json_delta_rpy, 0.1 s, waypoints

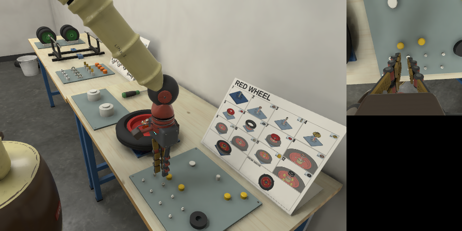R 551 -14 69, 0 1 -100, 36 -93 -1, 16. Base. Camera 461 -579 612, 18 84 -52, 98 -19 3

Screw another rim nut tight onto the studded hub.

{"arm": {"position": {"x": 1.9, "y": -13.4, "z": -24.3}, "rotation": {"roll": -0.5, "pitch": 0.0, "yaw": 2.2}}, "base": {"forward": -0.3, "left": 0.4, "turn_left": 0.0}}
